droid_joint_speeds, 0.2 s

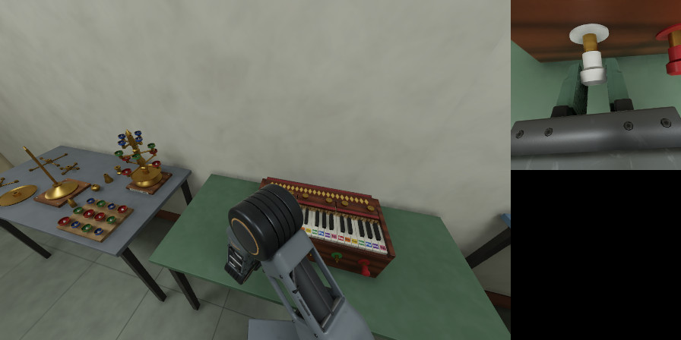R joints -45 40 129 -100 49 145, 418 165 88, 69 -35 -63, -21 -93 29, 25. Torso joints 472. Base. Camera 24 171 792, 78 4 -62, 5 -100 0

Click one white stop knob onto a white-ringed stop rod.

[0.06, 0.01, -0.03, -0.04, -0.02, -0.03, 1.00, 0.000, 0.000, 0.000, 0.00]
